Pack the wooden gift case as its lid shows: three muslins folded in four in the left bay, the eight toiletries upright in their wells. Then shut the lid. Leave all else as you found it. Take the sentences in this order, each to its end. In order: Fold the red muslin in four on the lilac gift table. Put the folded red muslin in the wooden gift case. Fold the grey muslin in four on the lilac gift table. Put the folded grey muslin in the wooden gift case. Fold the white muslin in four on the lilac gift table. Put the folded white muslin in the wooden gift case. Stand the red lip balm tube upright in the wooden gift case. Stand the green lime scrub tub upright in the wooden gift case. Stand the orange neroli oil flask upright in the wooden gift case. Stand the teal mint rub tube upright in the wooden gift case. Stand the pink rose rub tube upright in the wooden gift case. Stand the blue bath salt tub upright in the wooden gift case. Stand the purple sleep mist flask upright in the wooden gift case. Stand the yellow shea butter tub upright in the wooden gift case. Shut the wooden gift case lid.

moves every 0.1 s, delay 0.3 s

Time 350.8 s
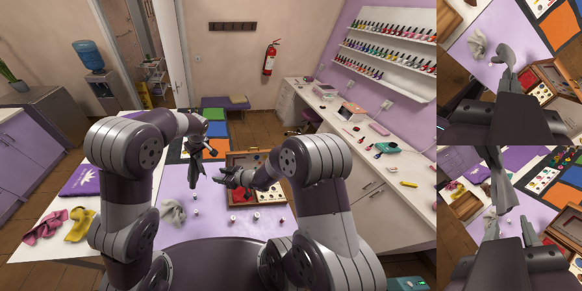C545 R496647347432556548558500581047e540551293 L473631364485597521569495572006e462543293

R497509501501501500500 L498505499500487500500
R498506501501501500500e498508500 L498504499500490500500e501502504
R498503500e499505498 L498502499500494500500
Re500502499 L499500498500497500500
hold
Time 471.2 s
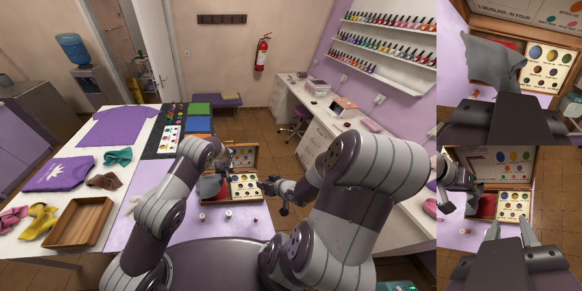C545 R550651340478576561595503531043e554542284 L506681369499599516600500506002e483575317

L497500484
L497499485
L498500484
L498500485
L498500486
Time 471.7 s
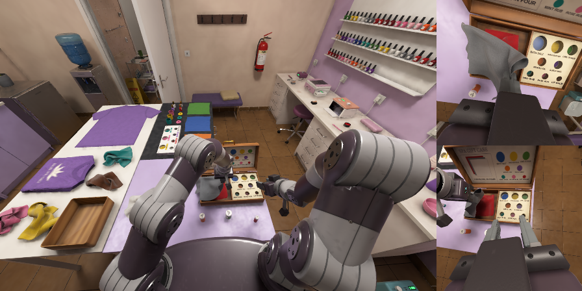C545 R550651340478576561595503531043e554542284 L505682361499599516600500507002e484571314

L498500489
L498500492
L499499496
hold
hold
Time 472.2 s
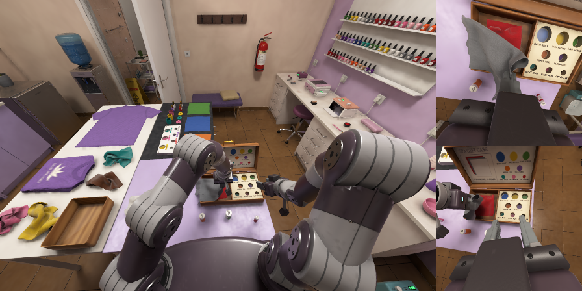C545 R550651340478576561595503531043e554542284 L504682355499599516600500506002e484569311

hold
L497494500
L495488502501499499500
L491481505501497499500
L488475508501496500500
L487472509500495500500
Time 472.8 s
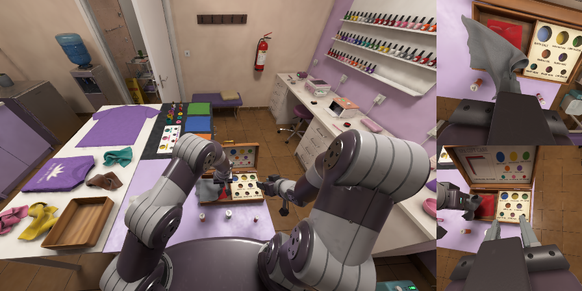C545 R550651340478576561595503531043e554542284 L503679356499599517600499508002e483567311

L488472508500495499500
L489474507501495499500
L490475505501495500500
L492477503501495500500
L494480501500495500500
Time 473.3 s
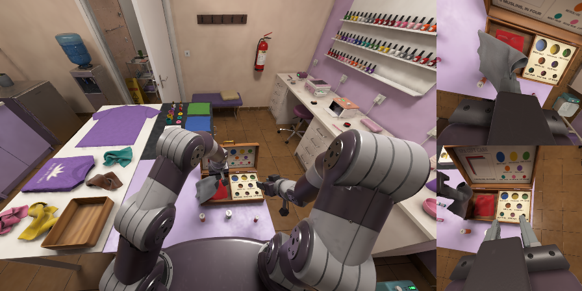C545 R550651340478576561595503531043e554542284 L497665361499598518599498517002e476559307

L496483500501492499500
L497484499501490499500
L497484497501489499500
L498484497502489499500
L499485496502489499500
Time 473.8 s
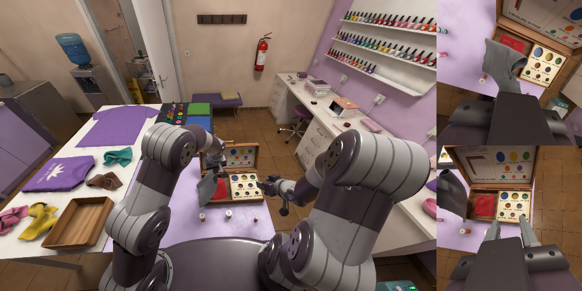C545 R550651340478576561595503531043e554542284 L495655361498598519595496531002e473553303

L499485495501489498500
L498486495501489498500
L498487495501489499500
L499487494501489499500
L499488493501489499500
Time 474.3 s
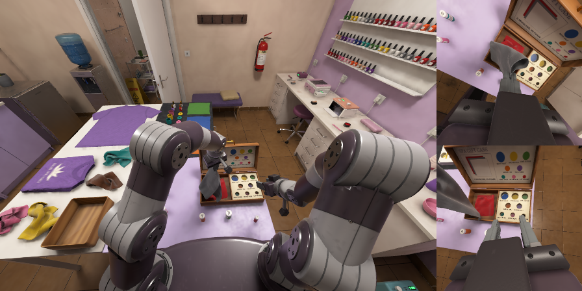C545 R550651340478576561595503531043e554542284 L494647360496598521586492550002e471549298

L498490493502489499500
L499491494502489499500
L499492494501489498500
L499494493501489498500
L499495493501489499500
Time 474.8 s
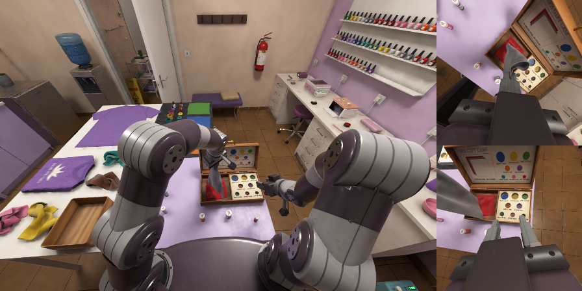C545 R550651340478576561595503531043e554542284 L494642357494597523575489566002e470546294

L499496493501489499500
L499498493501489499500
L500499493501489499500
L500499492501489499500
L499499491501489499500
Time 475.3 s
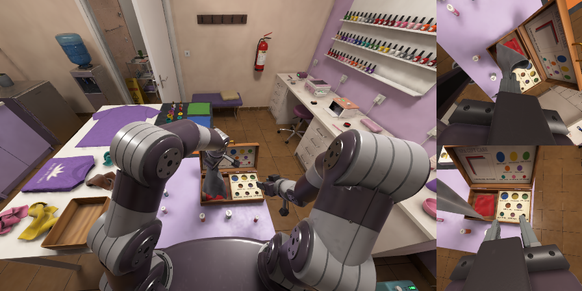C545 R550651340478576561595503531043e554542284 L494640353491597523557486581002e470545291

L499499490501489498500
L500500489501489498500
L500500489501488499500
L500500490501488499500
L500500490501489499500
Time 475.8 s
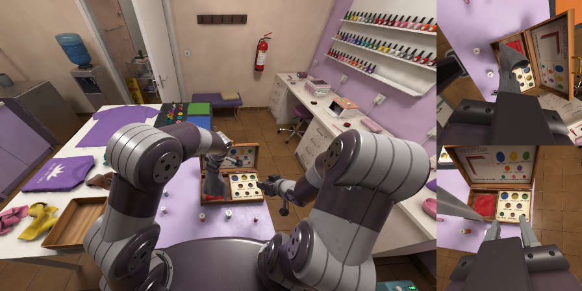C545 R550651340478576561595503531043e554542284 L494640349489597523538483591002e470544288

L500500490500489499500
L499500490500489499500
L499500490501489499500
L500500491501489498500
L500500492501489498500
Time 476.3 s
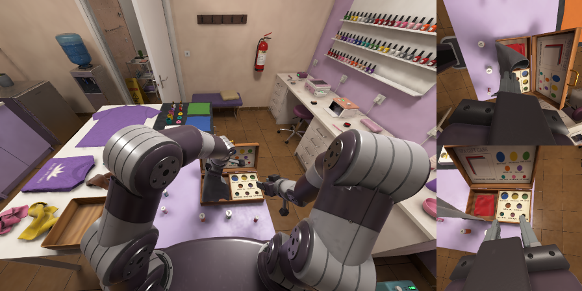C545 R550651340478576561595503531043e554542284 L494640344486597521517481597002e471543286

L499501494501489499500
L499501495501489499500
L500503496500492499500
L500506497500496500500
L499511498
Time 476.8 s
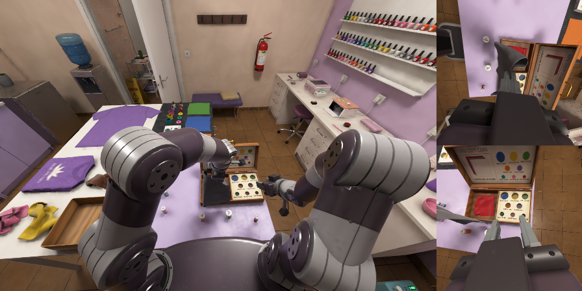C545 R550651340478576561595503531043e554542284 L495641341484597520498479598002e471543285

L499516498
Re500500499 L499519498e508504510
L499520498
L499518499501500499500
L499515502
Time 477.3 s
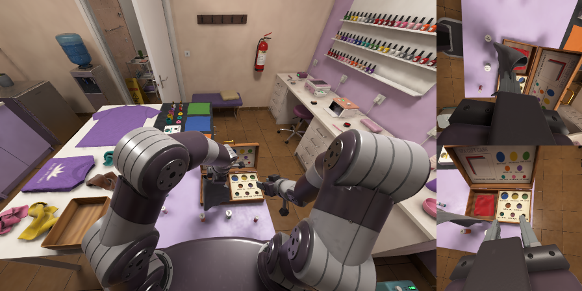C545 R550652340478576561595503531043e554543284 L495649340483597520494479598002e474545288

L498511509502500500500
L498509516503500500500
L498508520504500500500
L498508521504500500500
L498507520503500500500
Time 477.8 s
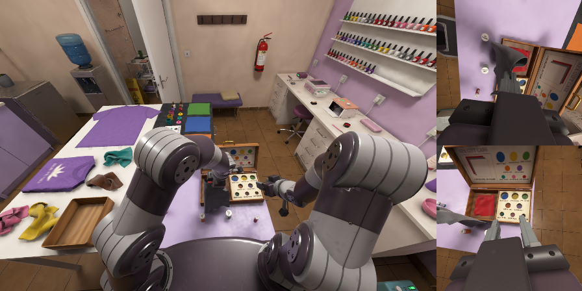C545 R550652340478576561595503531043e554543284 L494658345484596523494476597002e477550294

L498507519503500500500
L498507519504500500500
L498506519504501500500
L498507518504501500500
L498507518504500500500
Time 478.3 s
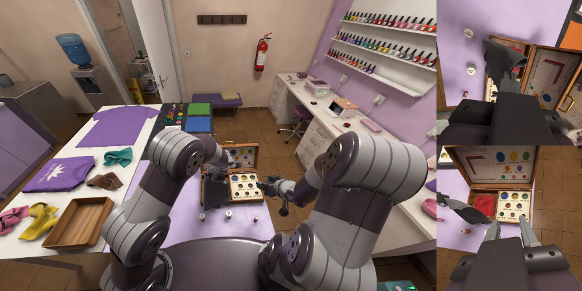C545 R550652340478576561595503531043e554543284 L494662356483594528494470595002e479555301

L498507517504500500500
L498508516504500500500
L498509515503500500500
L498509514503500500500
L499509514503500500500
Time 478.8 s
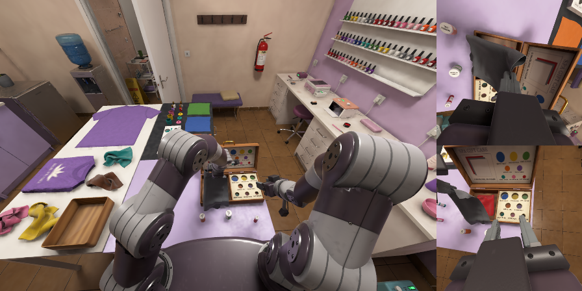C545 R550652340478576561595503531043e554543284 L493667366483593534494465593002e480561306

L499510513503500500500
L499511512503500500500
L498511511503500500500
L498511509503500500500
L499511508503500500500
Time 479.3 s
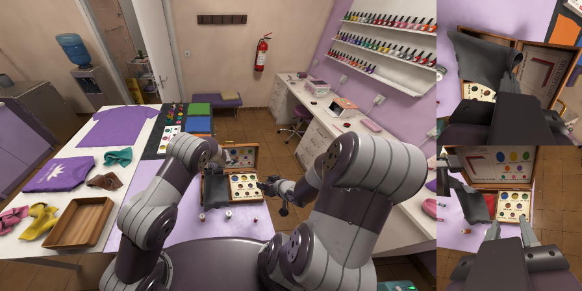C545 R550652340478576561595503531043e554543284 L493673374483591538494461592002e481568312

L499512507503500500500
L499511507
L499508504
L499504502501501500500
hold
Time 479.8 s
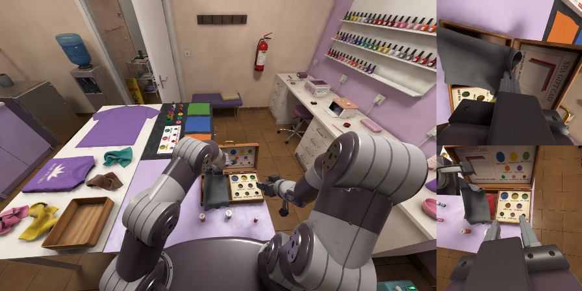C545 R550652340478576561595503531043e554543283 L492680379482589541494457590002e482575315

L499500499501500500500
hold
L499499499
hold
hold
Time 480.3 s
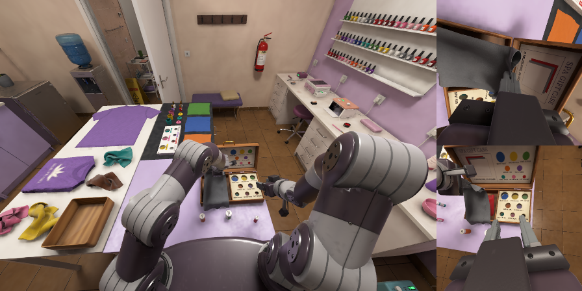C545 R550652340478576561595503531043e554543284 L492681380482589543495456590002e481577315

R496503499498500501497
R492507499497500503494
R488513499495499505500
R484519499492499507496
R481521499491500509500
R480521499491500509496
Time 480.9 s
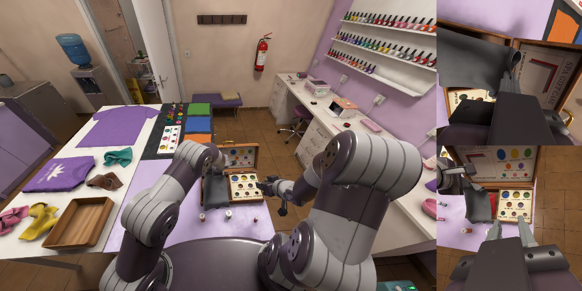C545 R548656340474578557595508532037e555545288 L492681380482589543495456590002e481577315

R479521498491499509500
R479521499491499509497
R479520500491499509500
R479520499491499509496
R479519499491500509500
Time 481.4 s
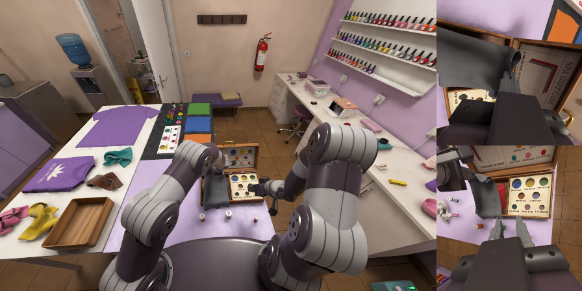C545 R538667340462581544592527530026e557553304 L492681379482589543495456590002e481577315

R479519500491500509496
R478519499491499509500
R478518499491499510496
R478518499491500509500
R479518500491500509496
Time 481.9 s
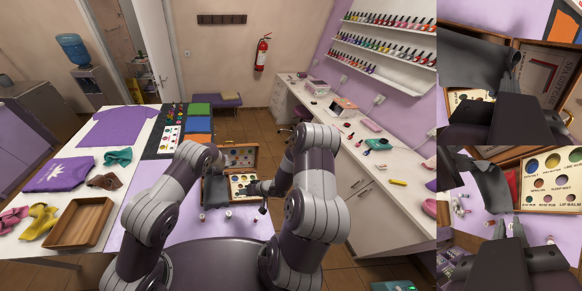C545 R525679341446580527584549523018e556565319 L492681379482589543495456590002e481577315

R479518499491499509500
R478517499492499509500
R478517500494500507500
R479517501496500504497
R479517502
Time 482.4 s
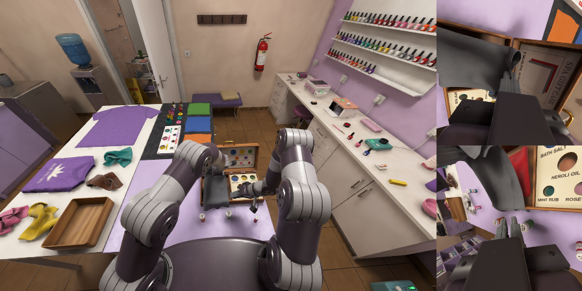C545 R515689341434574514575565515010e553579330 L492681379482589543495456590002e481577315

R479517502500500500495
R479516502
R481515502
R485511502
R491506501
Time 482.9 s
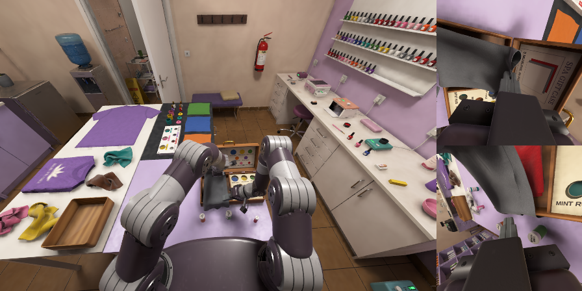C545 R503699342430571509571569511000e544591335 L492681379482589543495456590002e482577315

R496502500
hold
hold
hold
hold
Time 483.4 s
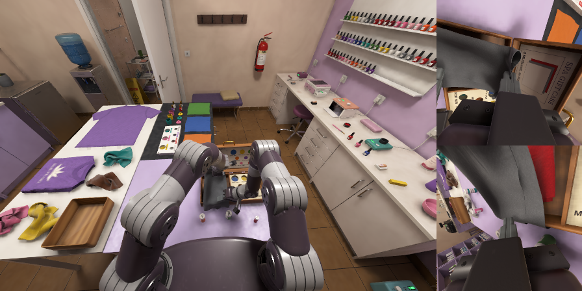C545 R498704343430571510571569511000e539594336 L492681379482589543495456590002e482577315

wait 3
R500501499
R500504499
R500507499
R500507499
R499505499
R499503499
R500502499
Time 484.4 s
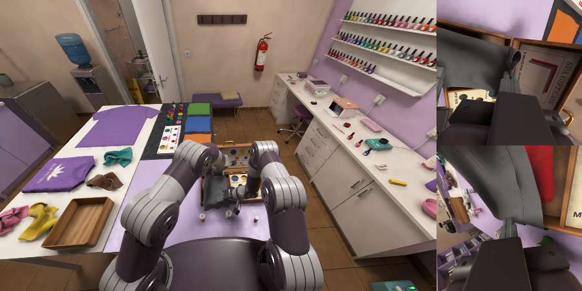C545 R498706343430571509571569511000e540597336 L492681379482589543495456590002e482577315

hold
hold
R499500499
R500500499
R502500499
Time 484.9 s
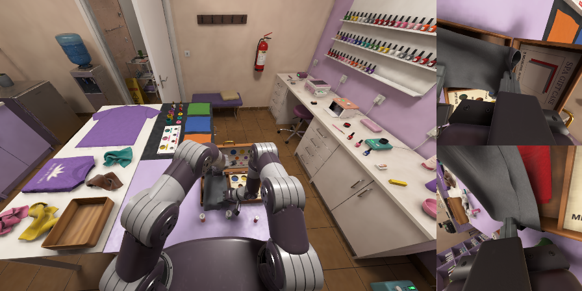C545 R498708343430571510571569511000e540598337 L492681379482589543495456590002e482577315

R503500499
R504500499
R506500499
R506500500
R506500500
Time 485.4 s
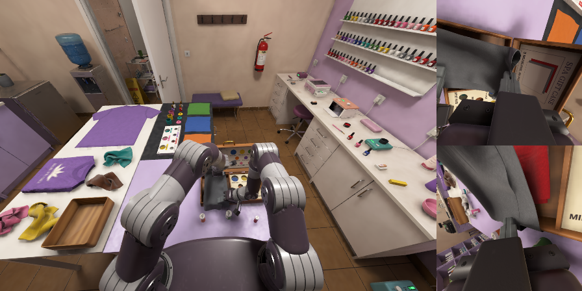C545 R499708343430571510571569511000e541599337 L492681379482589543495456590002e482577315

R507500500
R507500499
R506500499
R506500499
R507500499
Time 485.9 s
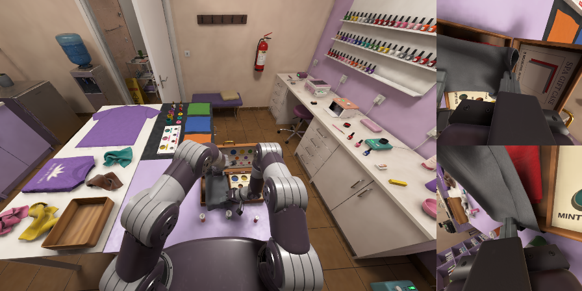C545 R503708344430571510571569511000e545599337 L492681379482589543495456590002e482577315

R507500499
R506500500
R506500500
R505500499
R504500499
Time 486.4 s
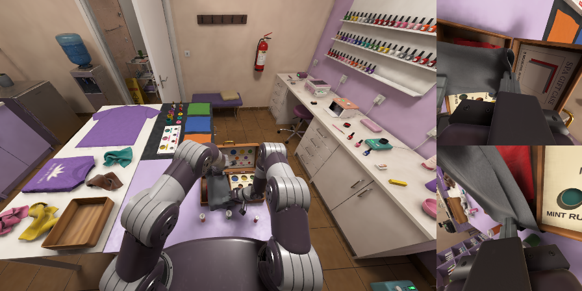C545 R507708344430571510571569511000e548599337 L492681379482589543495456590003e482577315

hold
R501501499
hold
hold
hold
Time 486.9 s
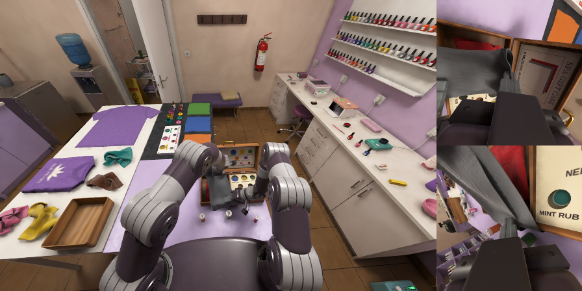C545 R509708344430571510571569511000e550599337 L492681379482589543495456590003e482577315

hold
R501496499500500500510 L500499499500500499500
R503491499500500500509
R504485500 L500497498500501498500
R505481501501500499504 L500496497500501497500e494497496
R506482500504498500500 L500494495500502497500
R507486500507496500503 L499491492499503498500
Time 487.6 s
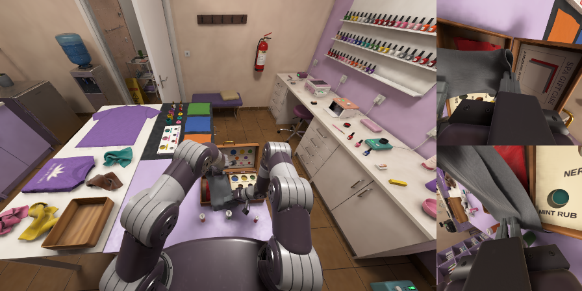C545 R510705344430570510571569511008e552595336 L492681379484589542494456590002e481576314

R509489500509495500500 L499487489498503499500
R510491500511495500504 L500485487498503500500
R510491500511495500500 L501481485498504500500
R509492499511494500503 L501478482497504499500
R509493499511494500500 L500476481497504499500
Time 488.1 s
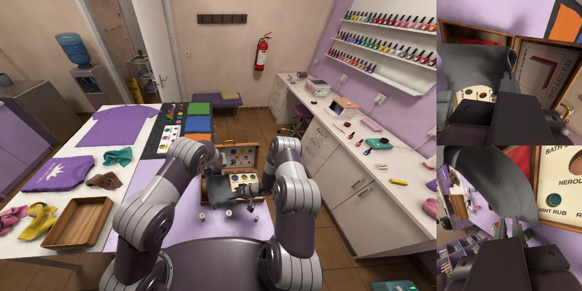C545 R515697345429569514570567523019e557588333 L493675376489590542497458591002e479569310

R508494498511495500504 L500475481497504500500
R507494498511495500500 L500476481497503500500
R506494498511494500500 L500477483497503500500
R503495498511494501500 L500478485498504500500
R501495498511495501503 L500479486498504500500
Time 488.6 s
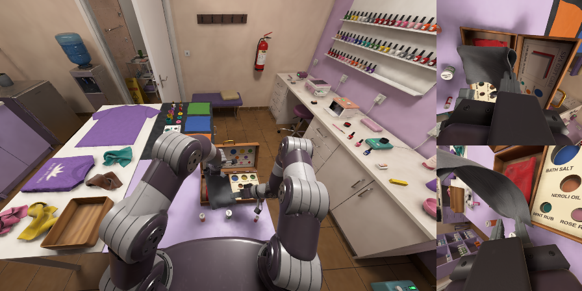C545 R520693345427565521567560544026e563587330 L493663366493592538504462592002e475557302

R500495497512495500500 L499481488498503500500
R500495496512494500500 L499481489498503500500
R500495496512494500500 L499481490498503500500
R500495496512494500500 L500482490499503501500
R499495496512494500500 L499482490499503501500
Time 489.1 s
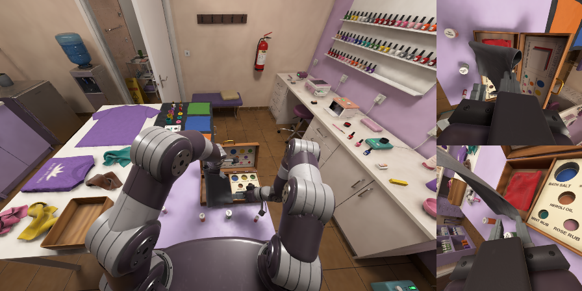C545 R521690344424559526559548565029e567588328 L494651359495594535511465593002e472549294

R499495495512494500500 L499482491499503500500
R500495495512495500500 L499483491499502500500
R500496494511495500503 L499482491499503500500
R499496494511494500500 L499482491498503501500
R499496494512494500500 L499483492499503501500
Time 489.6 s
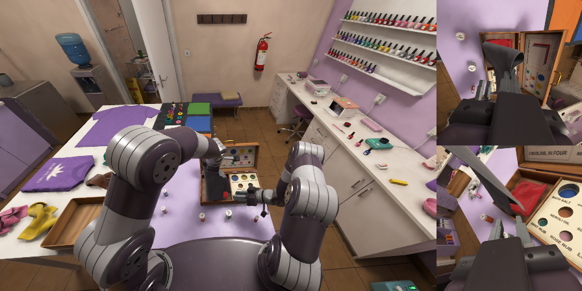C545 R522688342421553530552533579029e570589326 L494642354497594534516467593002e468544287

R500496494512494500500 L499483493499503500500
R500497493512494500500 L499483493499503500500
R499497493511494501500 L499484494499503501500
R499498494510495500500 L499485495499502500500
R500498495508496500500 L499489497499502500500
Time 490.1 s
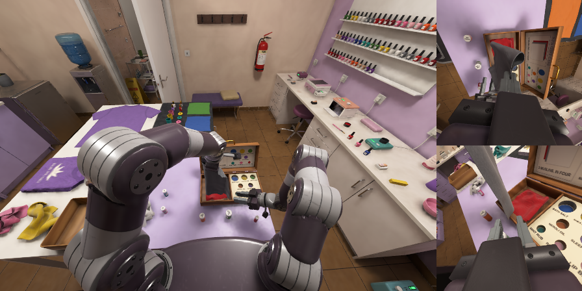C545 R522686339417546532542514590032e574592325 L494633351498595532521469593002e465540281

R500498496505497500500 L499493498
R499499498503499500500 L499496498
R499499499501500500500
R499499499
hold
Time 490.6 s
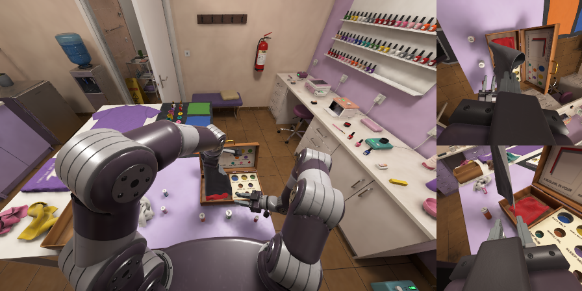C545 R522686337414540532535500594032e576595324 L494627349498595531525470592002e463539279

hold
hold
hold
hold
hold
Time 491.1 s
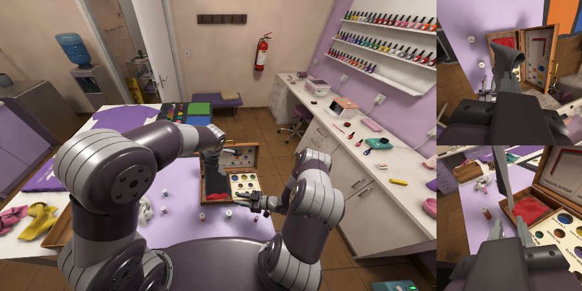C545 R522686337414540532535500594032e576594324 L494627349498595531525470592002e463539279

hold
hold
hold
hold
hold
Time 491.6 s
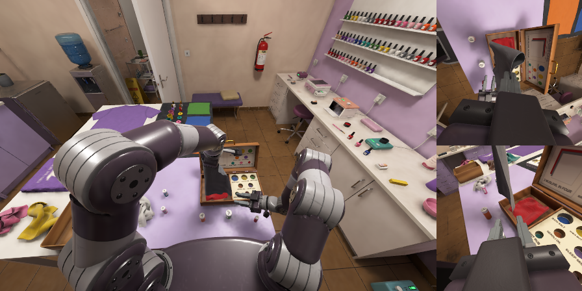C545 R522686337414540532535500594032e576594324 L494627349498595531525470592002e463539279

R499498499 L499498499
R499493499e500494501 L499493499e501492501
R499485499e500486501 L499485499e501483501
R499478499e500479500 L499478498e500478501
R499475498e500476499 L499475498e499478499
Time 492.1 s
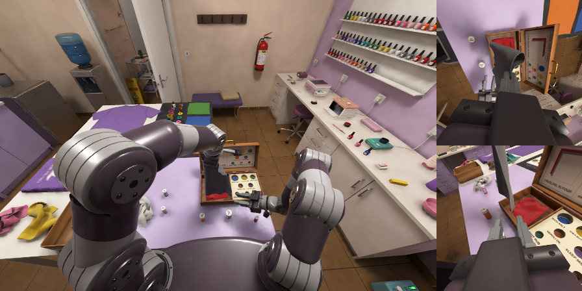C545 R522686337414540532535500594032e576594324 L494627349498595531525470592002e463539279

R499475498e500476499 L499474499e499479499
R499478499e500479500 L498478499e500480500
R499485500e501487502 L498486499e501482502
Re501495501
hold
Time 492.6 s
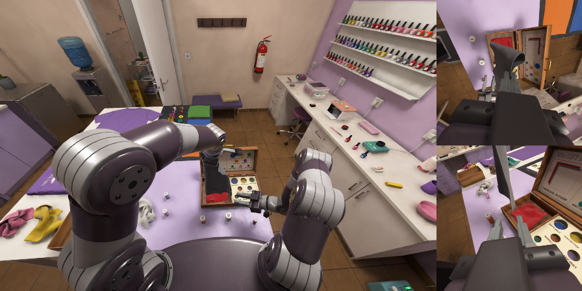C545 R522685337414540532535500594032e576594324 L494626349498595531525470592002e463539279

hold
hold
hold
R499501499501499502500
R499504500501498504500
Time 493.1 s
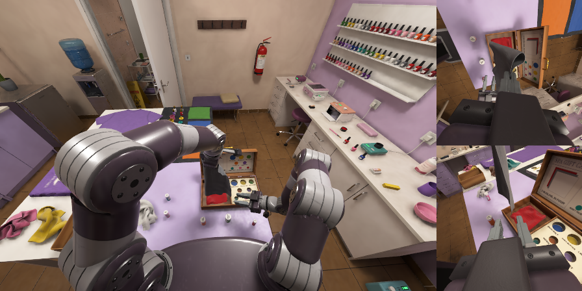C545 R522686337414540532535500594032e576595324 L494627349498595531525470592002e463539279

R498508502502498507500
R498511502503497510500
R498511503504497512500
R498511503504497513497
R497509502504496513500
